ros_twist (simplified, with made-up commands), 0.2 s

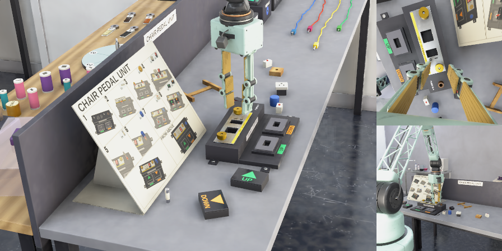R 739 170 86, 0 0 -100, 92 -39 0, 52. Camera 274 1689 864, 33 -82 -47, -94 -35 -6

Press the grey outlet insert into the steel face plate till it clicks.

twist: {linear: {x: -0.021, y: -0.079, z: 0.065}, angular: {x: 0.00, y: 0.00, z: 0.69}}
gripper: {position: 0.052}
